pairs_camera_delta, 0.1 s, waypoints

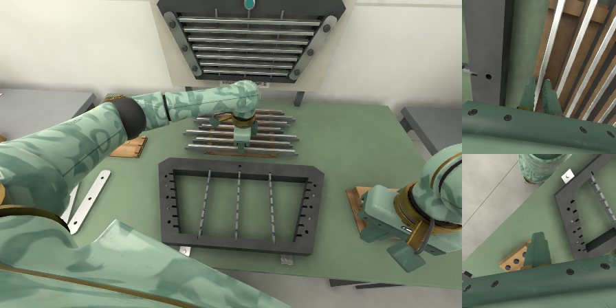R 270 159 371, -1 61 79, -85 -43 32, 0. L 35 -23 655, 0 61 79, 7 -79 61, 14. Base. Head 23 53. Camera 543, 0 -61 -80

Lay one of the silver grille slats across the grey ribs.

R: position x=+0 y=+0 z=+0 rotation rx=+0.0 ry=+0.8 rz=+0.0 | L: position x=+0 y=-1 z=-1 grip=-13 | base forward=+0 left=+0 turn_left=+0.0 | head pan=-0.1 tilt=+0.0
